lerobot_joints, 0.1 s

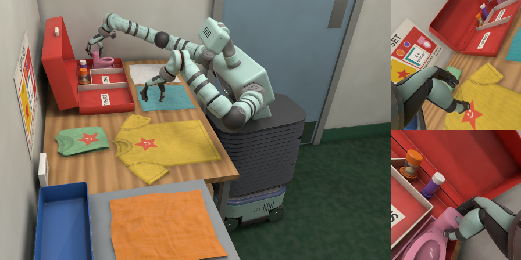R joints 102 75 -42 53 101 -91 31, 748 -478 874, 0 0 -100, 100 -9 0, 30, tips 12 16 105, 17 58 105, 3 59 105. L joints 110 75 -39 101 123 -109 62, 618 204 953, 0 0 -100, -90 43 0, 45, tips 13 -11 105, 18 -68 105, 4 -69 105. Torso joints 31. Base. Camera 985 1469 1671, -34 -77 -55, -93 36 7
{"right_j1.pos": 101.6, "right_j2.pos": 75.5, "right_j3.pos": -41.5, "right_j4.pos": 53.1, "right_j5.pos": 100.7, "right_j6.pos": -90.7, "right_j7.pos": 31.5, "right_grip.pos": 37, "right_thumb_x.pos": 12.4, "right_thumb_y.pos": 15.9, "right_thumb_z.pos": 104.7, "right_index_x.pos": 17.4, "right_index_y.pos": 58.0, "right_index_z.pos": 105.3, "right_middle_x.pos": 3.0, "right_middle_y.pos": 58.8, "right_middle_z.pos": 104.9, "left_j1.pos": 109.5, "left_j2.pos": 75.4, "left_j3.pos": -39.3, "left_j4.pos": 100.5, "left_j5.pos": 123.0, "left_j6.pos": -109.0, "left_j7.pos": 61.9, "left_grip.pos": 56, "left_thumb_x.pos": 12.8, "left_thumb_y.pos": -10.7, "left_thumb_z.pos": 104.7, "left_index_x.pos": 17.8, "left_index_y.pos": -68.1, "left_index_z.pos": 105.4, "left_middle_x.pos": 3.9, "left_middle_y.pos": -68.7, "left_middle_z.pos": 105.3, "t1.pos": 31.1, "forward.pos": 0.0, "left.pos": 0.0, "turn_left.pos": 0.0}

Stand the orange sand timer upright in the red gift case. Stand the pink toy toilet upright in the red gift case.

{"right_j1.pos": 101.6, "right_j2.pos": 75.5, "right_j3.pos": -41.5, "right_j4.pos": 53.1, "right_j5.pos": 100.7, "right_j6.pos": -90.8, "right_j7.pos": 31.5, "right_grip.pos": 19, "right_thumb_x.pos": 12.4, "right_thumb_y.pos": 20.9, "right_thumb_z.pos": 104.7, "right_index_x.pos": 17.4, "right_index_y.pos": 55.0, "right_index_z.pos": 105.3, "right_middle_x.pos": 3.0, "right_middle_y.pos": 57.8, "right_middle_z.pos": 104.9, "left_j1.pos": 109.5, "left_j2.pos": 75.4, "left_j3.pos": -39.3, "left_j4.pos": 100.5, "left_j5.pos": 123.0, "left_j6.pos": -109.0, "left_j7.pos": 61.9, "left_grip.pos": 56, "left_thumb_x.pos": 12.7, "left_thumb_y.pos": -10.2, "left_thumb_z.pos": 103.9, "left_index_x.pos": 17.8, "left_index_y.pos": -67.9, "left_index_z.pos": 105.4, "left_middle_x.pos": 3.9, "left_middle_y.pos": -68.5, "left_middle_z.pos": 105.3, "t1.pos": 31.1, "forward.pos": 0.0, "left.pos": 0.0, "turn_left.pos": 0.0}
